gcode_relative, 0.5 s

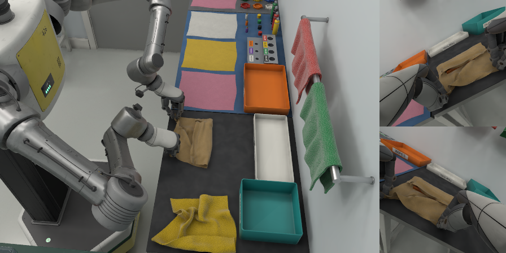R 484 -32 18, 8 13 -99, 100 -6 7, 0, tips 17 44 136, 18 57 136, 7 48 68, -11 46 60. L 480 134 17, 7 -14 -99, -100 -2 -7, 0, tips 18 -44 132, 19 -58 134, 7 -49 68, -11 -47 60. Base. Camera 608 -766 1036, -5 64 -77, 100 7 0

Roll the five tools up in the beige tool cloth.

T1 G91 G1 X5.1 Y-1.3 Z8.8 A0.0 B0.0 C0.0 S0.6
T1 M100 (thumb) -0.9 -10.0 4.9
T1 M100 (index) -2.2 9.6 5.5
T2 G91 G1 X6.8 Y0.1 Z9.5
T2 M100 (thumb) 0.1 -0.7 1.0
T2 M100 (index) 0.9 1.1 0.1
